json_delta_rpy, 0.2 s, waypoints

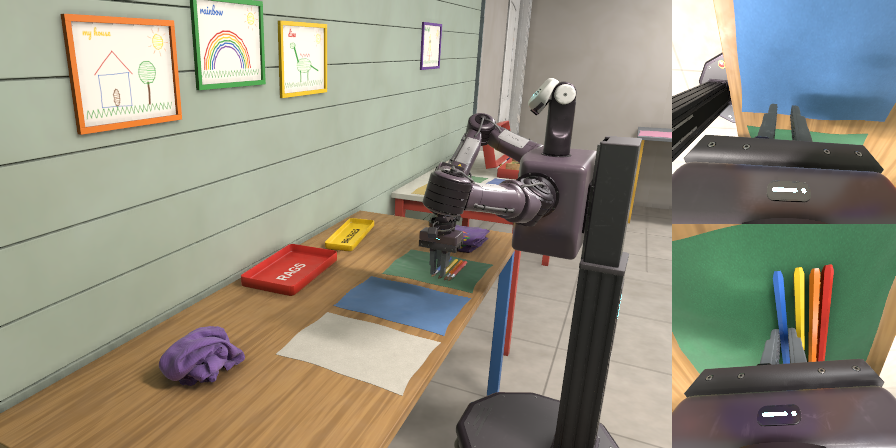R 369 -9 796, 0 -1 -100, -100 -1 0, 12. L 303 224 869, 0 0 -100, 100 1 0, 19. Base. Camera -196 1641 1486, 49 -82 -31, -86 -51 0

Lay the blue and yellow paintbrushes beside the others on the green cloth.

{"right": {"position": {"x": -0.1, "y": 0.3, "z": 0.5}, "grip": 0.24}, "left": {"position": {"x": 0.0, "y": -0.1, "z": 0.0}}, "base": {"forward": 0.1, "left": 0.1, "turn_left": 0.0}}
